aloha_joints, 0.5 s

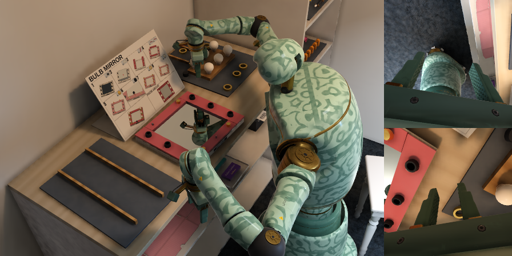R joints 111 81 -83 108 -129 125 -26, 465 -438 900, -1 2 -100, 17 -99 -2, 30. L joints 121 73 -87 127 147 -125 -52, 425 315 930, 1 0 -100, 49 -87 1, 72. Torso joints 171. Base. Camera 335 1131 2029, 8 -73 -68, -100 -6 -5
[2.117, 1.277, -1.514, 2.223, 2.561, -2.174, -0.900, 0.65, 1.941, 1.414, -1.452, 1.884, -2.244, 2.179, -0.454, 0.28, 0.171, 0.000, 0.000, 0.000]

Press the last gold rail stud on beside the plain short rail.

[2.117, 1.276, -1.515, 2.222, 2.561, -2.175, -0.900, 0.65, 1.900, 1.374, -1.438, 1.344, -2.343, 2.155, -0.413, 0.28, 0.171, 0.000, 0.000, 0.000]
